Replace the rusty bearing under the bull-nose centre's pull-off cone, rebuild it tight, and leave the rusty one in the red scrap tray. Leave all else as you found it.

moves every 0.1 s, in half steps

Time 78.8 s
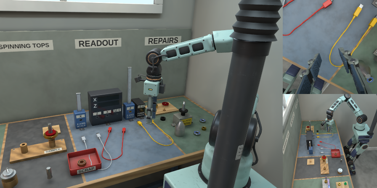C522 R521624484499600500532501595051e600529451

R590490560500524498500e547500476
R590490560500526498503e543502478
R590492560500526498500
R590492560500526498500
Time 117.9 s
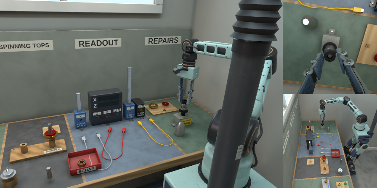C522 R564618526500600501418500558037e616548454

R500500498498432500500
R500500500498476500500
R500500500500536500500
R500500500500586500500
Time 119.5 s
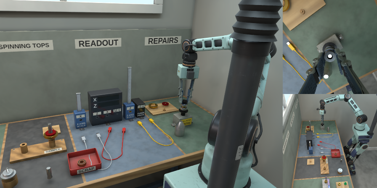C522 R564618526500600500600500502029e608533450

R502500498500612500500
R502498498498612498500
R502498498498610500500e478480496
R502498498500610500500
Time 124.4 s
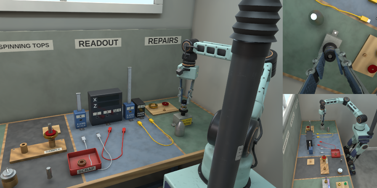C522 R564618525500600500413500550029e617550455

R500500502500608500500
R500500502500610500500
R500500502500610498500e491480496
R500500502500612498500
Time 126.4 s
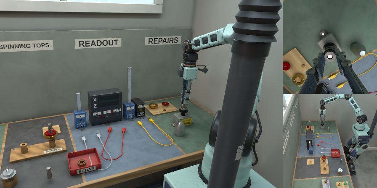C522 R564619526500600500502500400029e597523447

R496498499500610500500
R496498499500604500500e476486497
R496498499500564500500
R496498499500522500500
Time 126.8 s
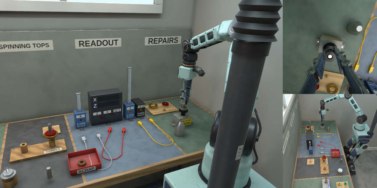C522 R564619525500600500438500422029e592520447

hold
hold
R498498502500504500510
R498498502500500500507
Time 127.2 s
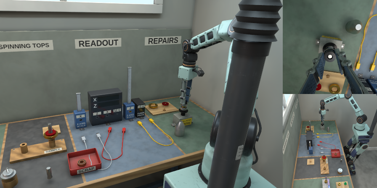C522 R564619525500600500435500424030e592520447

R498498500500460500500
R502500500500416500500
R504502501500396500500
R502502502500392500500
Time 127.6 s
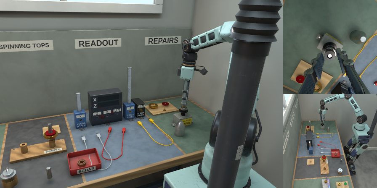C522 R564619525500600500480500402036e595522447

R500500500498392500500
R500500500498394500500e531524508
R500500502500394500500
R500502502500392500500
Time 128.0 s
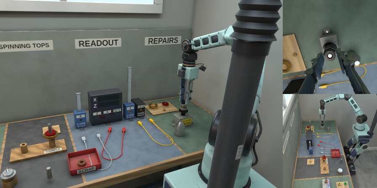C522 R564619526500600500557500418036e601527449

R500500500500392500500
R500500500500394500500
R500500500500392500500
R498500500500392500500e525530507
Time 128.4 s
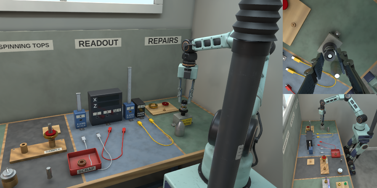C522 R564618526500600500599500485036e606531450

R498502500500394500500
R500502500500392500500
R500500500500392500500
R498500500498392500500
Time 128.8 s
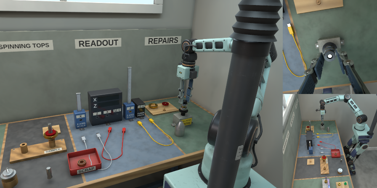C522 R564619526500600500579500561036e611537451

R498500500498394500500
R500500500500392500500
R500502498500394502500
R500500498500392502500e517530507
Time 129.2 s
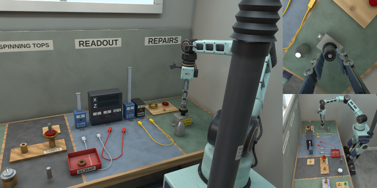C522 R564619526500600500511500599036e613542453

R500500500500392500500
R500502498500400500484
R500500498500434500500
R500500500500478500500
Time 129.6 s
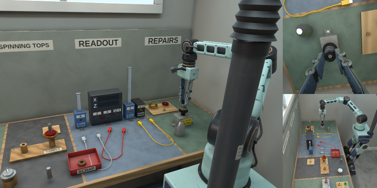C522 R564619525500600500445500584029e616547454

R500500500500534500500
R500500500500582500500
R500500502500602498500e488482498
R500500500500606500500
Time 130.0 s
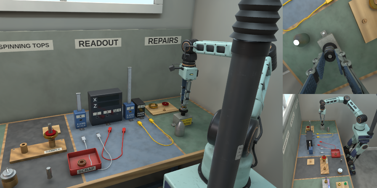C522 R563619526500600500490500599029e614544453

R502500500500604500500
R502500500500606500500
R502500500500604500500
R502500500498606500500
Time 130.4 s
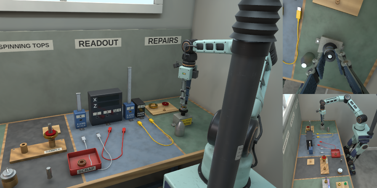C522 R564619526499600500563500577029e612539452

R502500500498606500500
R502500500500606500500e485478495
R500498498500606500500
R500498498500606500500
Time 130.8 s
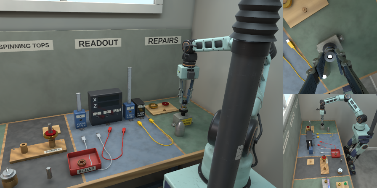C522 R564619526500600500600500509029e608534451

R500498498500604500500
R500498498498604500500
R500498498498606500500e478480496
R500498498500604500500
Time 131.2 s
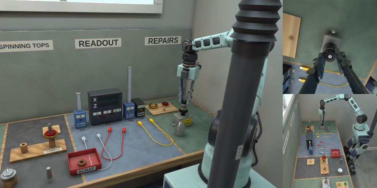C522 R564619526500600500577500436029e603529449

R498498498500606500500
R498498498500604500500
R498498498500604500500
R498498498500604500500
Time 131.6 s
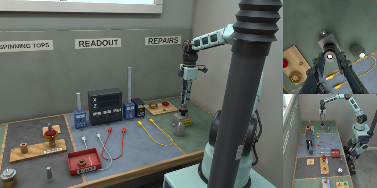C522 R564619526500600500510500400029e598524448

R498498500500594500500e478486496
R500498498500582500500
R500498498500572500500
R500498498498560500500
